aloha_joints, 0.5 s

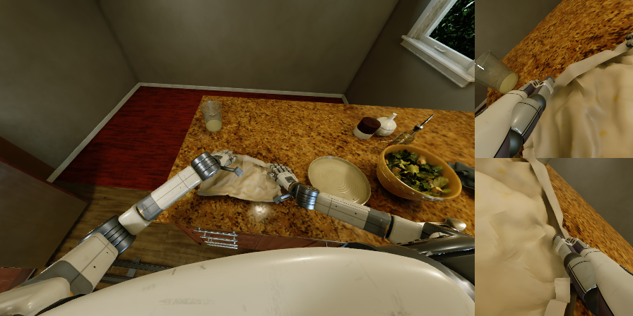R joints 3 55 -47 109 -9 -41 70, 447 -269 889, 18 1 -98, 98 7 18, 30, tips 55 104 74, 27 144 96, 4 155 100, -18 145 97, -40 123 85. L joints 33 18 -59 103 14 -75 41, 507 -12 992, 2 -1 -100, -93 37 -2, 30, tips 55 -104 74, 27 -143 97, 4 -154 102, -17 -142 101, -40 -123 85. Torso joints 894. Base. Head -9 53. Camera 122 -11 1597, 59 -10 -80, -16 -99 0
[0.575, 0.321, -1.027, 1.804, 0.239, -1.301, 0.721, 0.31, 0.055, -0.104, 0.074, 0.027, -0.143, 0.097, 0.004, -0.154, 0.102, -0.017, -0.142, 0.101, -0.040, -0.123, 0.085, 0.046, 0.955, -0.819, 1.901, -0.152, -0.714, 1.229, 0.32, 0.055, 0.104, 0.074, 0.027, 0.144, 0.096, 0.004, 0.155, 0.100, -0.018, 0.145, 0.097, -0.040, 0.123, 0.085, 0.894, 0.000, 0.000, 0.000, -0.159, 0.926]

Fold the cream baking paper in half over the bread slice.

[0.587, 0.252, -1.043, 1.688, 0.258, -1.301, 0.704, 0.31, 0.055, -0.104, 0.074, 0.027, -0.143, 0.097, 0.004, -0.153, 0.103, -0.018, -0.145, 0.097, -0.040, -0.123, 0.085, 0.055, 0.957, -0.827, 1.899, -0.132, -0.719, 1.218, 0.28, 0.056, 0.104, 0.075, 0.026, 0.143, 0.097, 0.005, 0.150, 0.106, -0.018, 0.145, 0.097, -0.040, 0.123, 0.085, 0.894, 0.000, 0.000, 0.000, -0.161, 0.926]
